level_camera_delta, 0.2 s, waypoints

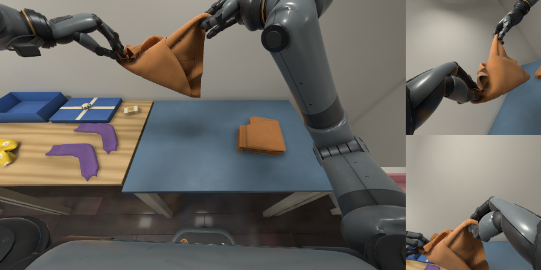R 7 84 450, -87 47 18, 12 -16 98, 0, tips 18 44 120, 24 57 125, 6 54 124, -13 50 121. L -246 150 438, 39 81 44, -53 58 -61, 0, tips 15 -39 125, 24 -50 125, 6 -52 126, -13 -48 121. Base. Head 2 50. Camera 1300, 0 77 64, 100 0 0

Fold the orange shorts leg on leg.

R501485499502502494500t503523488i498481491m500491495r500501500 L514522500500499500500t507461480i498522489m500512493r500500499 B500500500 E499500
